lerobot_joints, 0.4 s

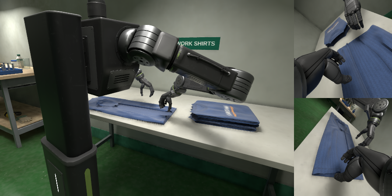R joints 55 52 -79 115 77 -45 -22, 414 -79 81, 1 7 -100, 21 98 7, 43, tips 12 11 105, 18 67 105, 3 67 105, -11 68 102, -23 69 91. L joints 45 44 -54 102 72 -64 -19, 500 126 102, -2 3 -100, -44 90 3, 44, tips 12 -11 105, 18 -67 105, 3 -68 105, -10 -68 102, -24 -70 92. Torso joints 753. Base. Camera -333 -526 408, 75 59 -30, 62 -79 1
{"right_j1.pos": 54.6, "right_j2.pos": 51.7, "right_j3.pos": -78.7, "right_j4.pos": 115.4, "right_j5.pos": 77.3, "right_j6.pos": -44.7, "right_j7.pos": -21.8, "right_grip.pos": 54, "right_thumb_x.pos": 12.2, "right_thumb_y.pos": 11.2, "right_thumb_z.pos": 104.5, "right_index_x.pos": 17.9, "right_index_y.pos": 67.3, "right_index_z.pos": 105.2, "right_middle_x.pos": 3.1, "right_middle_y.pos": 67.2, "right_middle_z.pos": 105.3, "right_ring_x.pos": -10.7, "right_ring_y.pos": 68.1, "right_ring_z.pos": 102.2, "right_little_x.pos": -22.9, "right_little_y.pos": 69.1, "right_little_z.pos": 91.3, "left_j1.pos": 45.4, "left_j2.pos": 43.8, "left_j3.pos": -53.8, "left_j4.pos": 102.3, "left_j5.pos": 71.8, "left_j6.pos": -64.5, "left_j7.pos": -19.4, "left_grip.pos": 54, "left_thumb_x.pos": 12.3, "left_thumb_y.pos": -11.1, "left_thumb_z.pos": 104.5, "left_index_x.pos": 17.7, "left_index_y.pos": -67.2, "left_index_z.pos": 105.5, "left_middle_x.pos": 3.5, "left_middle_y.pos": -67.8, "left_middle_z.pos": 105.5, "left_ring_x.pos": -10.5, "left_ring_y.pos": -68.0, "left_ring_z.pos": 102.2, "left_little_x.pos": -23.5, "left_little_y.pos": -69.7, "left_little_z.pos": 92.0, "t1.pos": 752.9, "forward.pos": 0.0, "left.pos": 0.0, "turn_left.pos": 0.0}

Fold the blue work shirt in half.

{"right_j1.pos": 54.9, "right_j2.pos": 51.3, "right_j3.pos": -79.2, "right_j4.pos": 113.2, "right_j5.pos": 87.2, "right_j6.pos": -47.8, "right_j7.pos": -38.1, "right_grip.pos": 54, "right_thumb_x.pos": 12.3, "right_thumb_y.pos": 11.1, "right_thumb_z.pos": 104.5, "right_index_x.pos": 17.9, "right_index_y.pos": 67.5, "right_index_z.pos": 105.2, "right_middle_x.pos": 3.1, "right_middle_y.pos": 67.3, "right_middle_z.pos": 105.3, "right_ring_x.pos": -10.7, "right_ring_y.pos": 68.3, "right_ring_z.pos": 102.2, "right_little_x.pos": -22.9, "right_little_y.pos": 69.3, "right_little_z.pos": 91.3, "left_j1.pos": 51.9, "left_j2.pos": 30.5, "left_j3.pos": -59.3, "left_j4.pos": 87.6, "left_j5.pos": 70.9, "left_j6.pos": -64.5, "left_j7.pos": -24.4, "left_grip.pos": 54, "left_thumb_x.pos": 12.4, "left_thumb_y.pos": -10.9, "left_thumb_z.pos": 104.5, "left_index_x.pos": 17.6, "left_index_y.pos": -67.4, "left_index_z.pos": 105.5, "left_middle_x.pos": 3.5, "left_middle_y.pos": -67.8, "left_middle_z.pos": 105.4, "left_ring_x.pos": -10.5, "left_ring_y.pos": -68.2, "left_ring_z.pos": 102.2, "left_little_x.pos": -23.5, "left_little_y.pos": -69.8, "left_little_z.pos": 91.9, "t1.pos": 752.3, "forward.pos": -0.2, "left.pos": -0.1, "turn_left.pos": 0.0}
